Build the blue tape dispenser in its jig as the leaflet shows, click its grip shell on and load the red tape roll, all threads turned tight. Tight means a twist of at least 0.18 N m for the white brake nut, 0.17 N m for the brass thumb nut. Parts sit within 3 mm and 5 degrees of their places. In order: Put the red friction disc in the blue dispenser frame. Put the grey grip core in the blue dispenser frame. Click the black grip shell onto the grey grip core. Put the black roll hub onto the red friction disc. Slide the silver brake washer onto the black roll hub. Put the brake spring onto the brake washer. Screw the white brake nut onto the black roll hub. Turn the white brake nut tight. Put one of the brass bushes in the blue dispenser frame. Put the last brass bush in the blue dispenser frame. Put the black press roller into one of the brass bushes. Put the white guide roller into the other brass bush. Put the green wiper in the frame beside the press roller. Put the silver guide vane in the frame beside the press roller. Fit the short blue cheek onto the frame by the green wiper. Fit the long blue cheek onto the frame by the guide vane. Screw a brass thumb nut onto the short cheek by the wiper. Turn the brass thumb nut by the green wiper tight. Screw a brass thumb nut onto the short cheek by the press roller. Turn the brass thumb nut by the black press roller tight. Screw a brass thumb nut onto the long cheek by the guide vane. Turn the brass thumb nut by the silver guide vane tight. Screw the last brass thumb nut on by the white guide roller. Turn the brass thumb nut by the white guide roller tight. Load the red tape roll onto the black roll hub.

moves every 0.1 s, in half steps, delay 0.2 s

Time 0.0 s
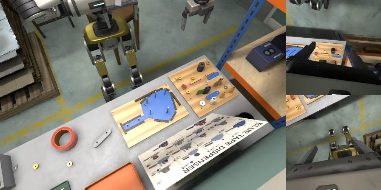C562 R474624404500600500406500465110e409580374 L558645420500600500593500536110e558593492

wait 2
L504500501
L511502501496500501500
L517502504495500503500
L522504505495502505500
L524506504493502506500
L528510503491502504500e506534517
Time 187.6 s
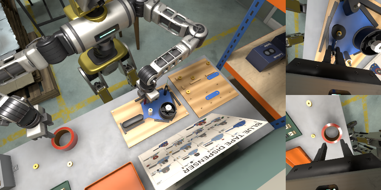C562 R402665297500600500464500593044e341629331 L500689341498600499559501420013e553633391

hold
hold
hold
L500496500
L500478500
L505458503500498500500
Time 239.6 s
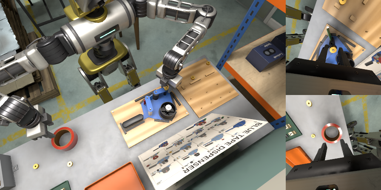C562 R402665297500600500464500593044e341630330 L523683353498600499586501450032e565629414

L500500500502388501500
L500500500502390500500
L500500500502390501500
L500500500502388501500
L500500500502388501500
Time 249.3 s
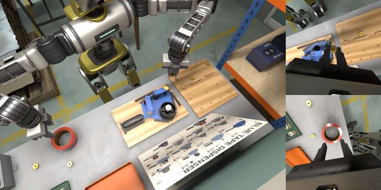C562 R402665297500600500464500593044e341629330 L529671364500600501599500514019e567620423

L466500471500404500500
L466500470500406500500
L463500468500406500500
L460502465498404500500
L463508466498414500500
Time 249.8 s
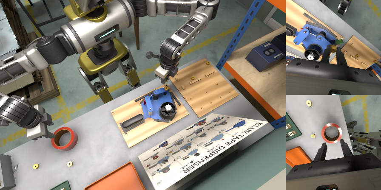C562 R402665297500600500464500593044e341629330 L519671356499600501550500587019e564618411

L468518471500430502500e484500463
L479524481500452502500e490504476
L492524492e495510489
L498518500498496500500e500508500
L500510500
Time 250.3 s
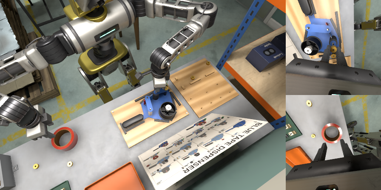C562 R402665297500600500464500593044e341629330 L511675349498600500488500599019e560618402

L500506500
hold
hold
hold
hold
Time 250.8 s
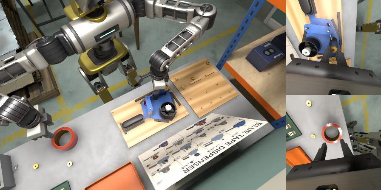C562 R402665297500600500464500593044e341630330 L511678349498600499488500599019e560619403

L500504500502500500500
L500508500
L500510500
L500510500
L500508500
L500508500
L500508500
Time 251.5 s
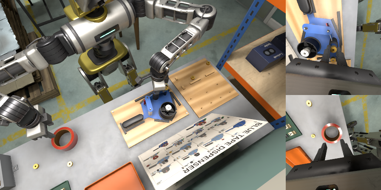C562 R402665297500600500464500593044e341630330 L511680349498600500488500599019e560620402

L500508500
L500508500
L500508500
L500500500
hold
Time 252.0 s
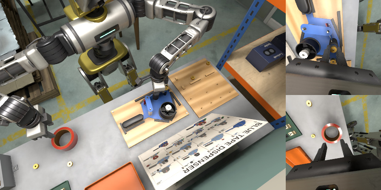C562 R402665297500600500464500593044e341630330 L510681349498600500488500599019e560621402

hold
hold
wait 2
L500500500498546500500
L500500500498592500500
L500500500498606500500
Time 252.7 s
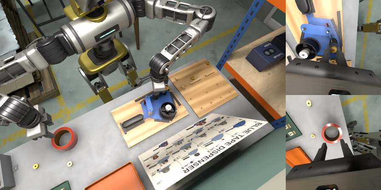C562 R402665297500600500464500593044e341630330 L511681349498600500488500599019e560621402

L500500500498606500500e500500500
L500500500498608500500
L500500500498608500500
L500500500498608500500e500500500
L500500500498608500500
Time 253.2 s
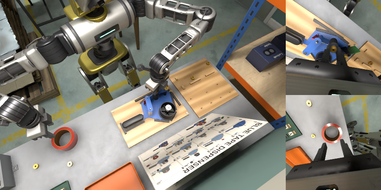C562 R402665297500600500464500593044e341629330 L510681349498600500574502567019e560622402

L500500500498608499500
L500500500498608500500
L500500500498608500500e500500500
L500500500498608500500
L500500500498608500500
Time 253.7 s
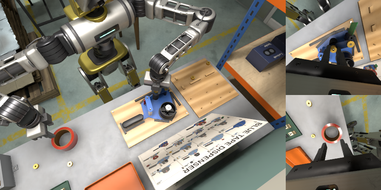C562 R402665297500600500464500593044e341629330 L510681349498600500592502460019e560623402

L500500500498608500500e500500500
L500500500498608500500
L500500500498608500500
L500500502498608500500e500498502
L500500502498608500500
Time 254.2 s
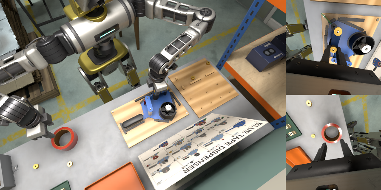C562 R402665297500600500464500593044e341629331 L510681349498600500513500401019e560624402

L500500500498608500500
L500500500498608500500
L500502500498608500500e500500500
L500502502498608500500
L500502502498608500500
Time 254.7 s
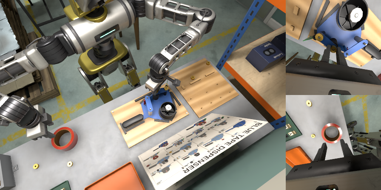C562 R402665297500600500464500593044e341630330 L510681349498600500428499431019e560624402

L500502502500608500500
L500502500500608500500e500498500
L500502500498600500500
L500502500498562500500
hold
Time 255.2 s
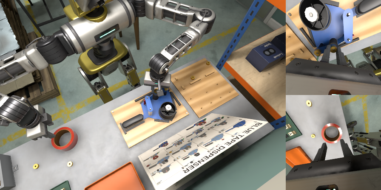C562 R402665297500600500464500593044e341630330 L510681349498600500407498536019e560624402

hold
hold
L500502502502452500513
L500500502502402500500e500496500
L500500500502386500500
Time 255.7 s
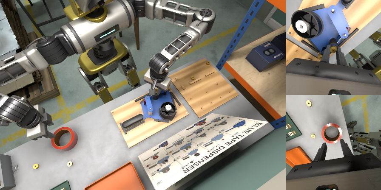C562 R402665297500600500464500593044e341630330 L511682349498600500412499547025e560624402

L500500498502386501500
L500500498502384501500e500498500
L500498500502384500500
L500498500502386500500
Re498500500 L500500500502386500500e500496500
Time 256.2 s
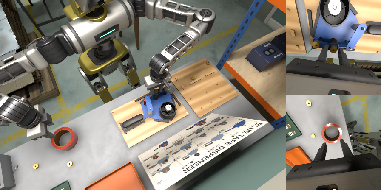C562 R402665297500600500464500593044e341629331 L511682349498600500417498444032e560624402

L500500500502384500500
L500500500502384500500
L500500500502386500500
L500500500502386500500e500494500
L500500500502386500500
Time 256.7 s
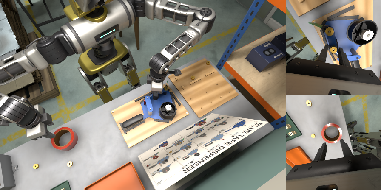C562 R402665297500600500464500593044e341629331 L511682349498600500513500401032e560624402

L500498500502384501500
L500500500502384501500
L500500500502386500500e500492500
L500500500502386500500
L500500500502384501500
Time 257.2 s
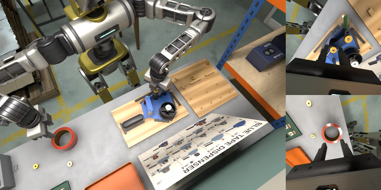C562 R402665297500600500464500593044e341629331 L511682349498600500594502466032e560623402

L500500500502384501500
L500500500502386500500e500492500
L500500500502386500500
L500500500502384501500
L500500500502384501500
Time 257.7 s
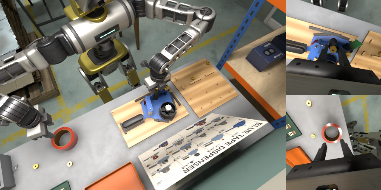C562 R402665297500600500464500593044e341629330 L511681349498600500573501569032e560622402

L500500500502386500500
L500500500502386500500e497492497
L500500500502392500500
L500498500502434500500
L500500500500478500500
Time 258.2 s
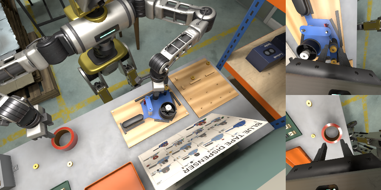C562 R402665297500600500464500593044e341629331 L511681349498600500472500596032e560621402

hold
hold
L500500500500550500483
L500500500498598500500
L500500500498614500500e500502500
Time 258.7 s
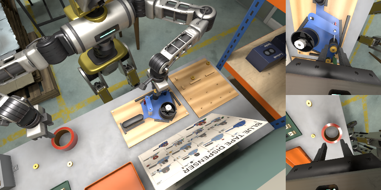C562 R402665297500600500464500593044e341629331 L511681349499600500459500591032e560622402

Re500506500 L500500500498616500500
L500500500498616500500
L500500502498614500495e500498502
L500500502498614500500
L500500502498616500500
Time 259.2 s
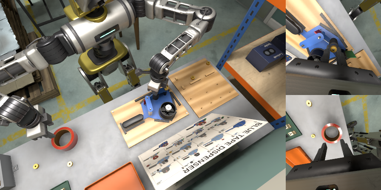C562 R402665297500600500464500593044e341630330 L511681349498600500562501579020e560622402

L500500502498616500500
L500500502498616499500e500496500
L500500502498616499500
L500500502500614498500
L500500502500614498500
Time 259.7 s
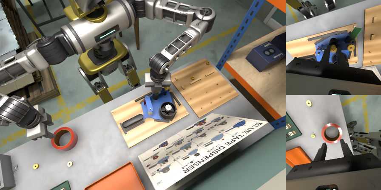C562 R402665297500600500464500593044e341630330 L510681349498600499600502491019e560622402

L500500502498616500500
L502500501498616500500e500496502
L502500501498616499500
L502500501498614499500
L502500501498614499500
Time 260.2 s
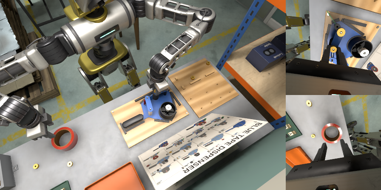C562 R402665297500600500464500593044e341630330 L510681349498600500526500404019e560623402

L502500501498616499500e500498500
L502500501498616500500
L502500500498614500500
L502500500498614499500
L502500500498616499500e500496500
